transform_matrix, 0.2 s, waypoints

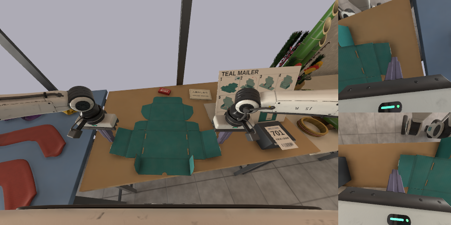R 387 -241 49, 0 -4 -100, 2 100 -5, 0. L 396 275 49, 0 5 -100, 2 100 5, 0. Base. Head 0 50. Camera 147 0 541, 64 0 -77, 0 -100 0
right matrix: -1.000 0.021 -0.002 0.387 0.021 0.999 -0.045 -0.241 0.001 -0.045 -0.999 0.049; gripper: 0.000
left matrix: -1.000 0.019 -0.002 0.396 0.019 0.999 0.045 0.275 0.002 0.045 -0.999 0.049; gripper: 0.000
base: 0.000 0.000 0.000
head: 0.001 0.873

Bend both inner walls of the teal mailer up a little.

right matrix: -1.000 0.017 -0.001 0.387 0.017 0.999 -0.032 -0.225 0.001 -0.032 -0.999 0.063
left matrix: -1.000 0.019 0.000 0.396 0.019 0.999 0.032 0.261 0.001 0.032 -0.999 0.063
head: 0.003 0.872
